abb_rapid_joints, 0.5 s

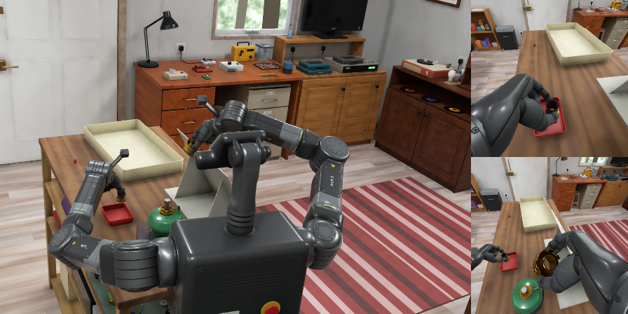R joints 112 31 -84 94 -108 73 -82, 567 -42 352, 18 51 -84, 94 -34 0, 50, tips 15 14 124, 24 79 125, 5 80 126, -10 43 56, -22 42 51. L joints 64 25 -42 64 47 -58 55, 714 169 124, 19 -55 -81, -94 -34 1, 11, tips 15 -28 124, 15 -64 125, 7 -45 63, -11 -43 56, -22 -42 51. Torso joints 306. Base. Camera -918 390 1049, 84 -33 -42, -32 -94 10
T_ROB_R: MoveAbsJ [111.8,31.5,-83.9,94.4,-107.9,73.3,-81.8], vmax, fine, tool0;
T_ROB_R: g_MoveTo 50.1;
T_ROB_R: Set_thumb [15.5,14.0,124.1];
T_ROB_R: Set_index [23.8,78.7,125.4];
T_ROB_R: Set_middle [5.4,79.5,125.6];
T_ROB_R: Set_ring [-9.9,42.6,55.9];
T_ROB_R: Set_little [-21.8,41.6,50.7];
T_ROB_L: MoveAbsJ [64.4,24.9,-42.1,64.0,47.0,-57.7,55.0], vmax, fine, tool0;
T_ROB_L: g_MoveTo 11.2;
T_ROB_L: Set_thumb [14.7,-28.3,123.8];
T_ROB_L: Set_index [15.1,-63.8,125.1];
T_ROB_L: Set_middle [6.8,-45.1,63.0];
T_ROB_L: Set_ring [-10.5,-42.5,55.9];
T_ROB_L: Set_little [-22.0,-41.5,51.1];
Set_torso [305.7];
Set_base [0.0,0.0,0.0];

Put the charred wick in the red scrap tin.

T_ROB_R: MoveAbsJ [111.9,31.5,-83.9,94.4,-107.8,73.3,-81.9], vmax, fine, tool0;
T_ROB_R: g_MoveTo 35.5;
T_ROB_R: Set_thumb [17.0,38.0,119.3];
T_ROB_R: Set_index [22.4,65.6,123.5];
T_ROB_R: Set_middle [5.7,68.6,123.4];
T_ROB_R: Set_ring [-10.4,42.1,56.5];
T_ROB_R: Set_little [-21.3,41.6,50.6];
T_ROB_L: MoveAbsJ [63.9,23.1,-43.8,54.5,49.6,-49.7,49.3], vmax, fine, tool0;
T_ROB_L: g_MoveTo 0.0;
T_ROB_L: Set_thumb [16.2,-42.5,119.9];
T_ROB_L: Set_index [17.4,-49.4,120.6];
T_ROB_L: Set_middle [6.8,-45.2,63.1];
T_ROB_L: Set_ring [-10.8,-42.8,55.5];
T_ROB_L: Set_little [-21.2,-40.7,51.9];
Set_base [0.2,0.0,0.0];
